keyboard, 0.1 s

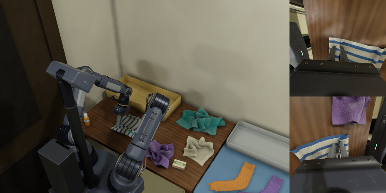R -63 1348 1311, -24 90 -36, -52 -44 -74, 14. L -236 1344 1414, -26 90 -35, 51 44 74, 14. Base. Camera 1376, -3 63 78, 100 5 0

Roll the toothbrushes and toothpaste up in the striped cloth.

R> d2 w1 i2 l1 L> d2 w2 i2 l1
